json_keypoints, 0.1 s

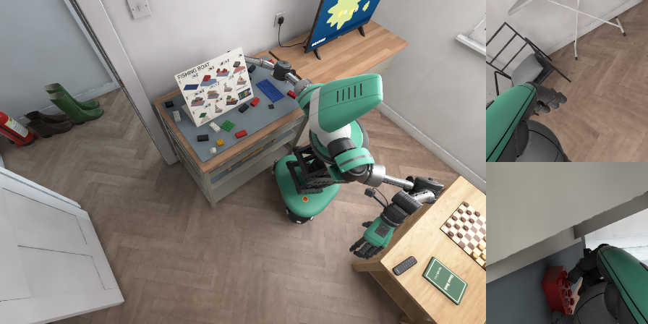R 638 -614 28, 59 -24 -78, 53 83 15, 18, tips 13 21 124, 16 64 125, 7 44 70, -9 40 62, -21 40 56. L 245 500 205, 0 1 -100, -77 -64 0, 96, tips 15 12 123, 21 -106 124, 4 -106 125, -13 -107 122, -28 -104 102. Base. Camera 744 502 1054, -16 -44 -88, -97 26 4
{"right": {"points": [568.0, -585.9, 121.4, 628.0, -630.3, 25.5, 648.5, -598.3, 31.2], "thumb": [12.6, 20.6, 123.9], "index": [15.7, 64.2, 124.8], "middle": [6.6, 43.8, 70.4], "ring": [-9.5, 40.5, 62.3], "little": [-20.8, 39.6, 56.2]}, "left": {"points": [245.2, 499.0, 325.3, 200.0, 463.2, 205.2, 289.3, 537.2, 205.5], "thumb": [15.1, 12.0, 123.1], "index": [21.1, -105.7, 124.2], "middle": [4.0, -106.3, 125.3], "ring": [-12.5, -106.8, 121.6], "little": [-28.1, -104.4, 102.2]}, "base": [0.0, 0.0, 0.000]}

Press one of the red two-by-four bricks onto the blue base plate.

{"right": {"points": [568.1, -586.1, 138.0, 632.3, -623.9, 43.2, 644.6, -604.7, 46.7], "thumb": [15.5, 32.6, 121.9], "index": [16.7, 55.2, 122.8], "middle": [6.6, 43.8, 67.4], "ring": [-9.5, 40.5, 60.8], "little": [-20.4, 40.4, 54.8]}, "left": {"points": [245.3, 499.1, 325.3, 200.1, 463.3, 205.2, 289.5, 537.3, 205.5]}, "base": [-0.1, 0.0, 0.000]}
